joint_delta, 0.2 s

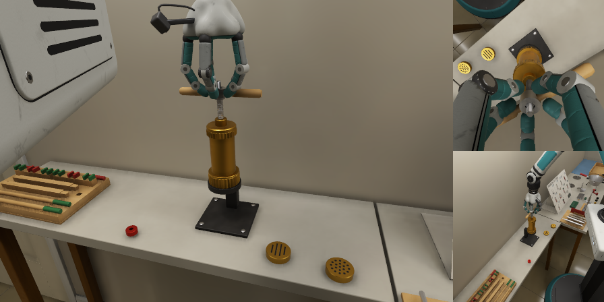R joints 26 28 118 0 34 -2, 474 -205 307, 0 0 -100, 91 -41 0, 34, tips 0 -22 145, 21 -9 145, 16 20 146, -17 21 146, -21 -9 145. Torso joints 910. Base. Camera -67 -163 433, 90 -9 -42, -12 -99 -5

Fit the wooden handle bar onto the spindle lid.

R499478500500522506521t500487502i513498502m505509501r495509501l487498502 B500500500
